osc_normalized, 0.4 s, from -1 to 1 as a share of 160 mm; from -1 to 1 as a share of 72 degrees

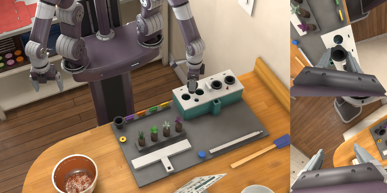R 182 -334 261, 0 0 -100, 42 91 0, 94. L 364 259 189, 1 -1 -100, -87 49 -1, 49. Base. Camera 1378 -324 1519, -60 21 -77, 38 92 -5

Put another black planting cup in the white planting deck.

[0.001, 0.002, 0.000, 0.000, 0.000, 0.000, -1.00, -0.034, 0.223, -0.116, 0.000, 0.000, 0.000, 0.18, 0.000, 0.000, 0.000]
